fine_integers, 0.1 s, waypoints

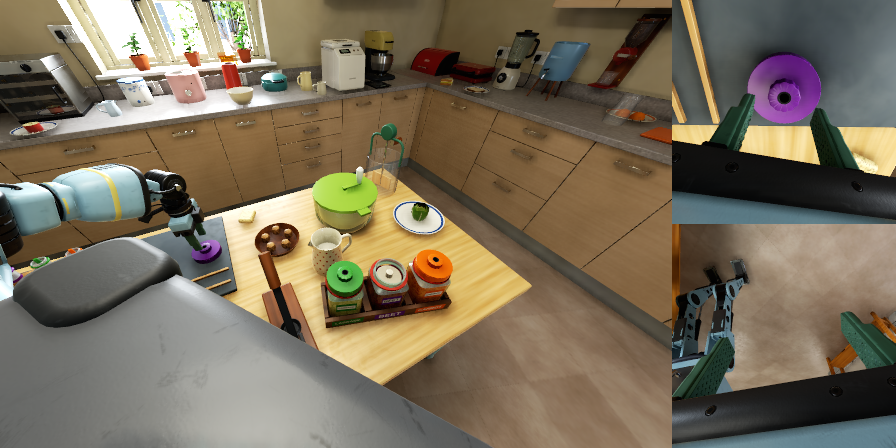R 285 -460 351, -23 0 -97, 0 -100 0, 110. L 360 645 83, 0 -1 -100, 76 65 0, 58. Base. Head 26 44. Camera 119 36 622, 65 32 -70, 44 -90 0
28528,-45995,35117,31190,18,-3602,11000,36004,64524,8340,13133,28516,-82,5817,0,0,0,4562,7688

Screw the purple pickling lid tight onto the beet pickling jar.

28509,-46005,35182,31225,24,-3352,11000,36003,64509,8359,13275,28412,-16,5817,-56,50,2,4568,7689
